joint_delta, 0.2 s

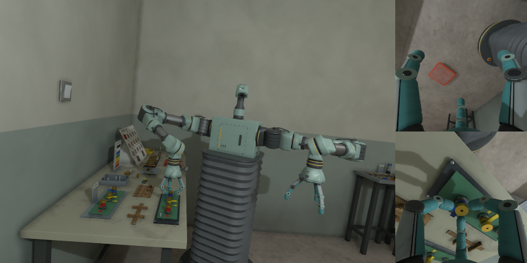R joints 103 39 -126 124 -117 72 -158, 397 -190 44, 0 0 -100, 75 66 0, 31, tips 0 -24 133, 21 11 133, -20 11 132. L joints 74 90 -70 131 -125 114 -82, 301 423 150, 0 0 -100, 7 -100 0, 142, tips 0 82 147, 71 -41 147, -71 -41 147. Torso joints 343. Base. Camera 1314 367 488, -89 -43 -11, -44 89 11

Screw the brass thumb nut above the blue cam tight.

R500500500500500501501490t500505500i495498500m504498500 B500500500
